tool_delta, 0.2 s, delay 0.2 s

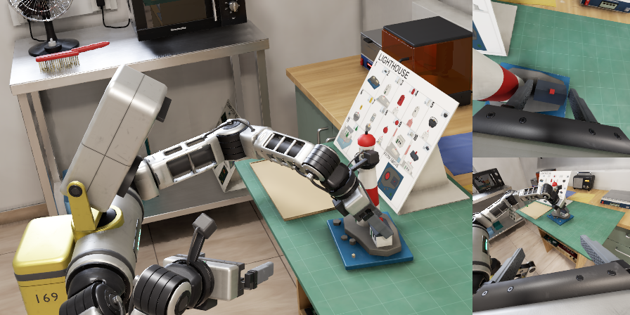R -74 648 893, 39 42 82, 91 -5 -41, 110. L 228 848 1277, 59 80 6, 11 0 -99, 70. Base. Camera 927, -5 46 89, 99 10 0

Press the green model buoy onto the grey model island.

R500500500 L499500491500499500500 B500500500
